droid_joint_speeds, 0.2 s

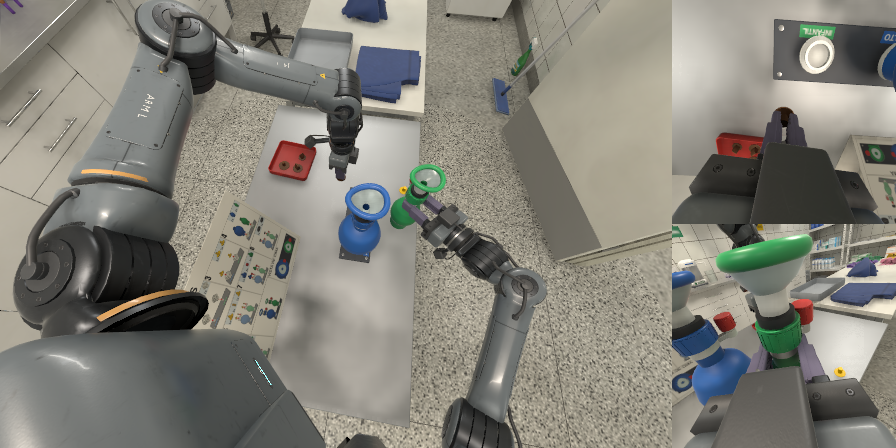R joints 36 4 -27 70 -65 4 18, 540 135 963, 5 99 -14, 100 -6 0, 38. L joints 101 51 -124 92 -64 6 73, 500 370 866, 0 0 -100, -84 -54 0, 11. Torso joints 400. Base. Head 49 67. Camera 198 44 1508, 25 29 -92, 76 -65 0

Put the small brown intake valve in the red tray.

[0.00, -0.01, 0.01, -0.02, -0.01, 0.00, -0.02, 1.00, 0.07, 0.48, -0.07, -0.21, -0.06, 0.06, -0.51, 1.00, 0.003, 0.000, 0.000, 0.00, 0.00, 0.00]
